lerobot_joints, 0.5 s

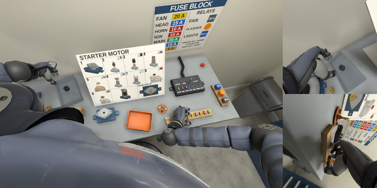R joints 49 18 -123 98 -14 -102 59, 407 -129 17, 47 -72 -52, 82 57 -5, 18, tips 17 24 107, 17 70 108, 6 44 73, -10 41 65, -22 39 59. L joints 71 116 -112 120 25 -37 87, 278 573 160, 0 0 -100, -75 -66 0, 44, tips 15 -17 124, 23 -77 125, 6 -76 125, -10 -40 66, -21 -39 60. Torso joints 856. Base. Head 23 63. Camera 108 25 708, 42 18 -89, 39 -92 0
{"right_j1.pos": 49.2, "right_j2.pos": 17.7, "right_j3.pos": -123.2, "right_j4.pos": 98.4, "right_j5.pos": -13.7, "right_j6.pos": -102.2, "right_j7.pos": 58.7, "right_grip.pos": 18, "right_thumb_x.pos": 17.0, "right_thumb_y.pos": 24.2, "right_thumb_z.pos": 106.7, "right_index_x.pos": 16.9, "right_index_y.pos": 69.7, "right_index_z.pos": 107.6, "right_middle_x.pos": 6.5, "right_middle_y.pos": 43.9, "right_middle_z.pos": 73.2, "right_ring_x.pos": -9.6, "right_ring_y.pos": 40.7, "right_ring_z.pos": 64.8, "right_little_x.pos": -21.6, "right_little_y.pos": 39.0, "right_little_z.pos": 58.9, "left_j1.pos": 70.7, "left_j2.pos": 115.6, "left_j3.pos": -112.3, "left_j4.pos": 120.5, "left_j5.pos": 25.2, "left_j6.pos": -36.8, "left_j7.pos": 87.1, "left_grip.pos": 46, "left_thumb_x.pos": 14.7, "left_thumb_y.pos": -17.2, "left_thumb_z.pos": 124.0, "left_index_x.pos": 23.5, "left_index_y.pos": -76.6, "left_index_z.pos": 125.2, "left_middle_x.pos": 5.8, "left_middle_y.pos": -76.1, "left_middle_z.pos": 124.9, "left_ring_x.pos": -9.8, "left_ring_y.pos": -40.4, "left_ring_z.pos": 66.1, "left_little_x.pos": -21.3, "left_little_y.pos": -39.2, "left_little_z.pos": 59.8, "t1.pos": 856.4, "forward.pos": 0.0, "left.pos": 0.0, "turn_left.pos": 0.0, "pan.pos": 22.8, "tilt.pos": 63.0}

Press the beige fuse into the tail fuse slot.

{"right_j1.pos": 52.1, "right_j2.pos": 20.0, "right_j3.pos": -121.4, "right_j4.pos": 106.3, "right_j5.pos": -12.9, "right_j6.pos": -106.1, "right_j7.pos": 55.1, "right_grip.pos": 18, "right_thumb_x.pos": 16.8, "right_thumb_y.pos": 24.1, "right_thumb_z.pos": 106.6, "right_index_x.pos": 16.8, "right_index_y.pos": 68.9, "right_index_z.pos": 107.6, "right_middle_x.pos": 6.5, "right_middle_y.pos": 43.9, "right_middle_z.pos": 74.0, "right_ring_x.pos": -9.6, "right_ring_y.pos": 40.7, "right_ring_z.pos": 65.6, "right_little_x.pos": -21.4, "right_little_y.pos": 38.8, "right_little_z.pos": 59.8, "left_j1.pos": 70.7, "left_j2.pos": 115.5, "left_j3.pos": -112.3, "left_j4.pos": 120.5, "left_j5.pos": 25.2, "left_j6.pos": -36.8, "left_j7.pos": 87.1, "left_grip.pos": 46, "left_thumb_x.pos": 14.5, "left_thumb_y.pos": -17.0, "left_thumb_z.pos": 124.0, "left_index_x.pos": 23.5, "left_index_y.pos": -76.6, "left_index_z.pos": 125.2, "left_middle_x.pos": 5.8, "left_middle_y.pos": -75.3, "left_middle_z.pos": 125.4, "left_ring_x.pos": -9.8, "left_ring_y.pos": -40.4, "left_ring_z.pos": 66.6, "left_little_x.pos": -20.7, "left_little_y.pos": -38.7, "left_little_z.pos": 59.8, "t1.pos": 856.5, "forward.pos": 0.1, "left.pos": 0.0, "turn_left.pos": 0.0, "pan.pos": 22.7, "tilt.pos": 62.9}
